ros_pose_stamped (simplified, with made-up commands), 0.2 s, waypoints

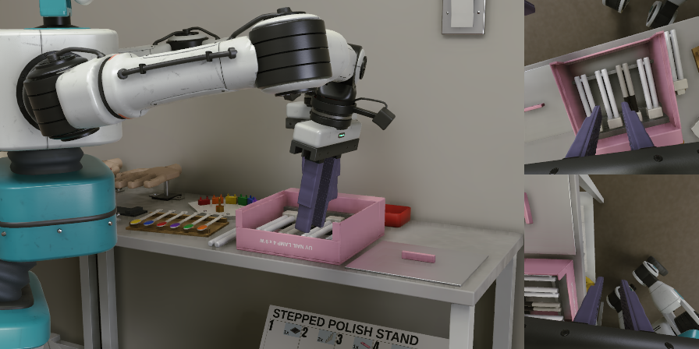R 429 -169 104, -11 17 -98, -84 -54 0, 30. L 541 28 103, 0 0 -100, -54 84 0, 37. Base. Camera -76 -1261 416, 35 92 -19, 93 -36 -1
right_pose: {position: {x: 0.4294, y: -0.1687, z: 0.1035}, orientation: {x: -0.873, y: 0.477, z: 0.092, w: 0.048}}
right_gripper: {position: 0.0301}
left_pose: {position: {x: 0.5414, y: 0.0276, z: 0.1029}, orientation: {x: -0.280, y: 0.960, z: -0.002, w: 0.000}}
left_gripper: {position: 0.0367}
base: {forward: 0.0000, left: 0.0000, turn_left: 0.000}

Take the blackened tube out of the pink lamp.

right_pose: {position: {x: 0.4289, y: -0.1692, z: 0.1037}, orientation: {x: -0.873, y: 0.477, z: 0.092, w: 0.050}}
left_pose: {position: {x: 0.5410, y: 0.0267, z: 0.1032}, orientation: {x: -0.280, y: 0.960, z: -0.001, w: 0.000}}
base: {forward: 0.0162, left: 0.0008, turn_left: 0.076}
